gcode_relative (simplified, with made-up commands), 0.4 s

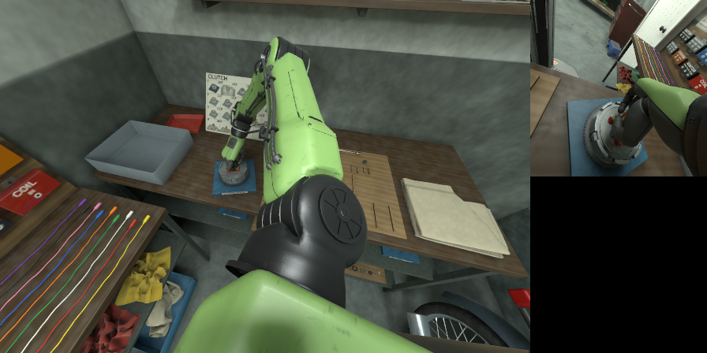R 392 -473 94, 1 -4 -100, 20 98 -4, 3, tips 19 34 105, 18 60 108, 6 44 68, -10 41 60. Base. Head -66 52. Camera 81 -69 663, 25 -56 -79, -91 -41 0

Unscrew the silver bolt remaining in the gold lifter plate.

G91 G1 X0.0 Y0.0 Z0.0 A0.0 B0.0 C0.0 S0.0
M100 (thumb) -1.7 6.4 -1.7
M100 (index) 1.5 -6.1 -2.1
